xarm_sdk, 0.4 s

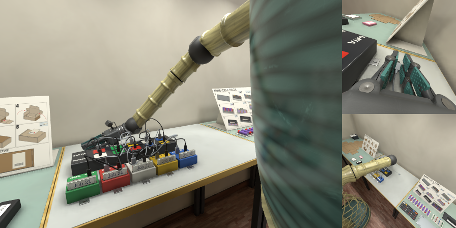R 894 -89 810, 32 90 -31, 94 -33 0, 15. Base. Camera 153 178 1096, 65 -74 -20, -75 -66 -2
arm.set_servo_cartesian([893.9, -89.4, 809.6, -179.9, -72.2, 70.4])
arm.set_gripper_position(114)
base.move(0.0, 0.0, 0.0)

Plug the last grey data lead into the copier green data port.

arm.set_servo_cartesian([894.1, -88.8, 820.5, -180.0, -72.1, 70.5])
arm.set_gripper_position(0)
